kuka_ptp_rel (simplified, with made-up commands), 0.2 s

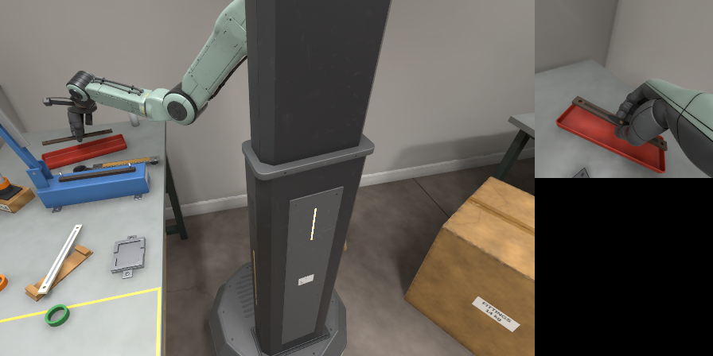R joints -53 33 65 -17 -62 53, 550 571 888, -4 26 -96, 99 15 0, 13, tips 19 40 148, 31 72 150, 8 72 149, -13 52 68. Torso joints 704. Base. Camera -605 271 1508, 72 -27 -65, -35 -94 0

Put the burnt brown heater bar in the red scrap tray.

PTP_REL {A1 -0.01, A2 0.01, A3 -0.65, A4 -0.11, A5 0.60, A6 0.22}
GRIP(0.5)
